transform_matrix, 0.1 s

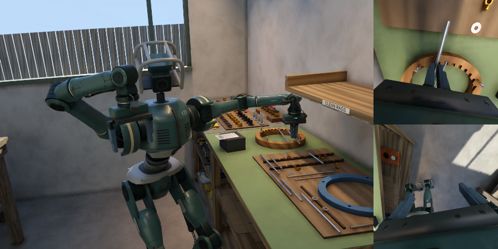R 383 -323 315, 0 0 -100, 0 -100 0, 110. L 282 660 67, -1 3 -100, -60 -80 -1, 7. Base. Camera 1203 -693 623, -78 55 -28, 59 80 -7
right matrix: 1.000 -0.001 0.000 0.383 -0.001 -1.000 0.000 -0.323 0.000 0.000 -1.000 0.315; gripper: 0.110
left matrix: 0.801 -0.598 -0.011 0.282 -0.598 -0.801 0.026 0.660 -0.024 -0.014 -1.000 0.067; gripper: 0.007
base: 0.000 0.000 0.000

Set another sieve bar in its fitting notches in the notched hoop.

left matrix: 0.786 -0.618 -0.019 0.238 -0.618 -0.786 0.027 0.692 -0.032 -0.010 -0.999 0.070; gripper: 0.000
